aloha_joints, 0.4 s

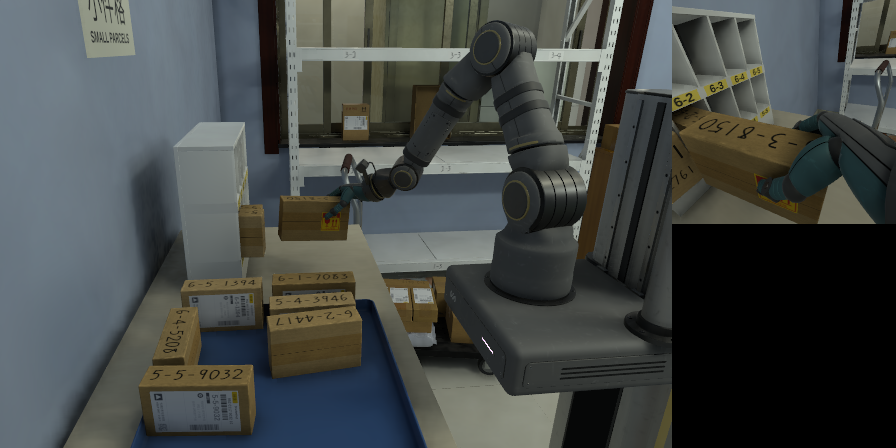R joints 79 24 18 126 -39 -29 79, 380 -362 161, 76 12 -63, 15 -99 -1, 42, tips 13 12 104, 18 67 105, 2 68 105. Torso joints 575. Base. Camera 482 713 527, -11 -93 -34, -99 11 1
[1.374, 0.425, 0.319, 2.208, -0.687, -0.513, 1.380, 0.53, 0.013, 0.012, 0.104, 0.018, 0.067, 0.105, 0.002, 0.068, 0.105, 0.575, 0.000, 0.000, 0.000]

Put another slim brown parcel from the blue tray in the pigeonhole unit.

[1.268, 0.595, 0.226, 1.950, -0.445, -0.421, 1.274, 0.34, 0.016, 0.037, 0.098, 0.018, 0.050, 0.102, 0.003, 0.061, 0.104, 0.575, 0.000, 0.000, 0.000]
